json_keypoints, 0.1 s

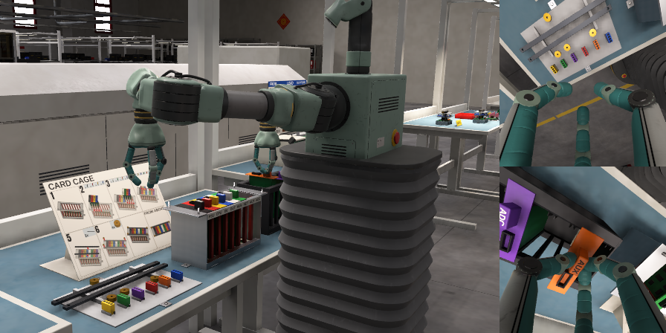R 475 -265 222, 0 1 -100, 0 100 1, 6, tips 0 -17 145, 4 6 144, -5 6 142. L 409 409 315, 0 0 -100, 0 -100 0, 34, tips 0 25 147, 21 -12 147, -22 -12 147. Base. Camera -562 1376 627, 55 -81 -20, -83 -56 2
{"right": {"points": [474.9, -265.9, 342.4, 474.5, -278.1, 222.3, 474.5, -252.3, 222.5], "thumb": [0.0, -17.1, 144.5], "index": [4.3, 6.1, 143.5], "middle": [-5.1, 6.3, 142.4]}, "left": {"points": [408.8, 408.7, 434.8, 408.8, 381.9, 314.8, 408.6, 435.4, 314.8], "thumb": [0.0, 25.2, 146.6], "index": [21.1, -12.1, 146.7], "middle": [-21.7, -12.1, 146.7]}, "base": [0.0, 0.0, 0.000]}

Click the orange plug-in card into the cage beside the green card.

{"right": {"points": [474.9, -266.6, 400.0, 474.3, -300.2, 279.9, 474.6, -232.4, 280.1], "thumb": [0.0, 20.9, 114.3], "index": [-33.6, -19.3, 93.6], "middle": [31.6, -18.2, 96.5]}, "left": {"points": [408.7, 409.0, 434.7, 408.8, 382.0, 314.8, 408.5, 435.8, 314.7], "thumb": [0.0, 25.3, 146.6], "index": [21.3, -12.3, 146.8], "middle": [-22.0, -12.2, 146.8]}, "base": [-0.2, -0.2, 0.000]}
